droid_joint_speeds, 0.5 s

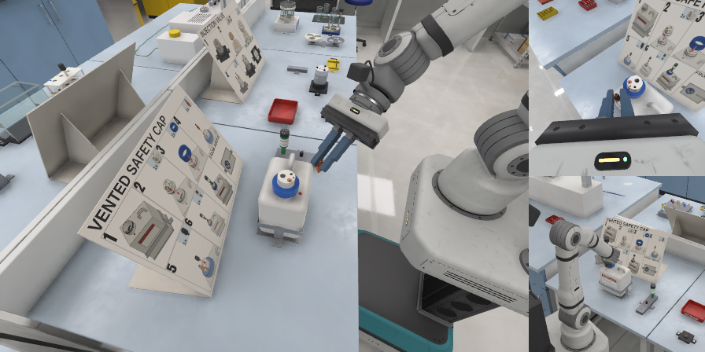R joints -15 -3 143 84 37 59, 398 230 243, 30 70 -65, 92 -40 -1, 11. Torso joints 455. Base. Camera 344 571 582, 30 -58 -76, -89 -46 0

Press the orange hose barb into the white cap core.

[-0.09, 0.24, -0.23, 0.08, -0.06, -0.01, 1.00, 0.000, 0.000, 0.000, 0.000]
